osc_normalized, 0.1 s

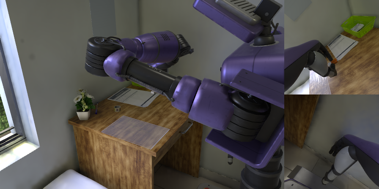R 203 -329 466, 0 0 -100, 3 -100 0, 118, tips 16 -21 214, 37 123 219, 7 123 219, -22 124 213, -48 128 191. L 631 -90 874, 4 1 -100, -100 7 -4, 4, tips 30 -61 196, 31 -103 197, 11 -79 109, -18 -74 98, -39 -73 89. Camera -24 1036 1445, 50 -76 -41, -84 -54 -2

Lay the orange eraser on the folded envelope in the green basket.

[0.000, 0.000, 0.000, 0.000, 0.000, 0.000, -0.41, 0.000, 0.000, 0.000, 0.000, 0.000, 0.000, 0.000, 0.000, 0.000, 0.000, 0.000, 0.000, 0.000, 0.000, 0.000, 0.095, -0.123, 0.036, -0.010, -0.026, -0.069, 1.00, 0.000, 0.000, 0.000, 0.000, 0.000, 0.000, 0.000, 0.000, 0.000, 0.000, 0.000, 0.000, 0.000, 0.000, 0.000]
